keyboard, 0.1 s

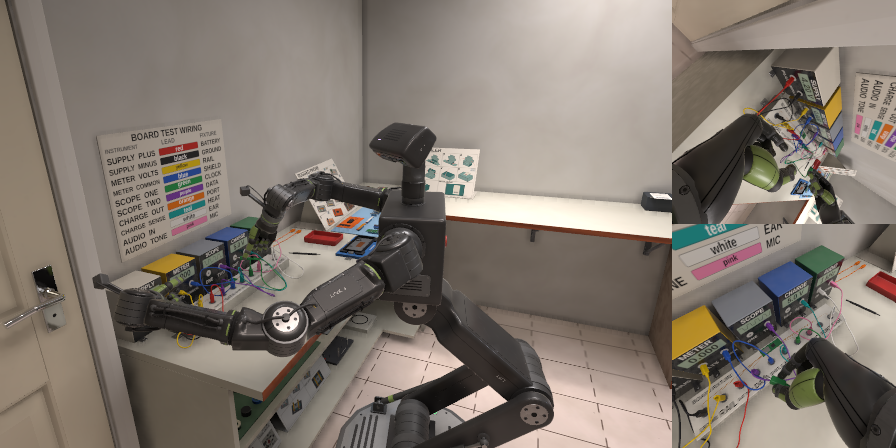R -287 499 1199, -47 80 -37, -16 34 93, 1, tips 16 35 125, 16 57 126, 6 45 62, -10 43 56, -22 42 50. L -404 473 944, 29 -11 95, 43 -87 -23, 12, tips 15 -28 124, 15 -66 125, 6 -44 74, -10 -40 66, -21 -39 60. Base. Camera 665, -1 32 95, 100 2 0

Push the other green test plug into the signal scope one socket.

R> a11 f1 w14 k2 e4 l1 x1 L> x1
